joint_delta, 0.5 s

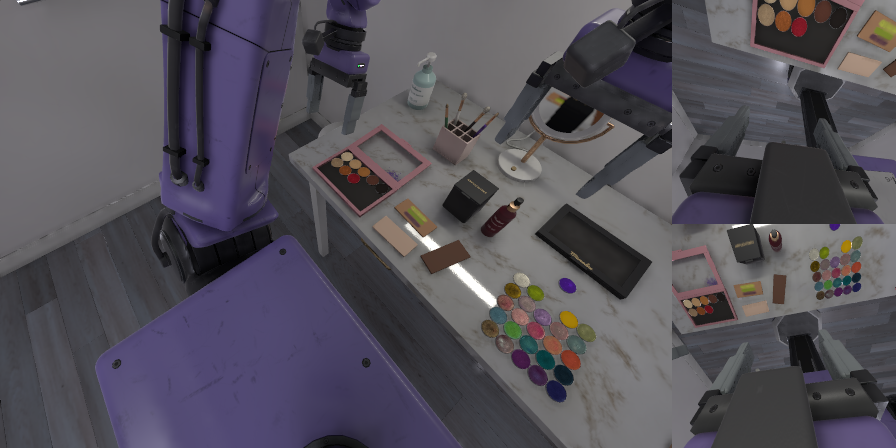R joints 130 3 87 72 84 126 -152, 417 73 373, 0 0 -100, 0 -100 0, 94. L joints 158 -3 -35 105 37 -94 -4, 367 419 235, -33 -11 -94, 11 -99 7, 94. Torso joints 651. Camera 91 52 599, 31 39 -87, 78 -62 0

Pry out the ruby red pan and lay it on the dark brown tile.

R500500500500500501499500 L414733717534226503807500
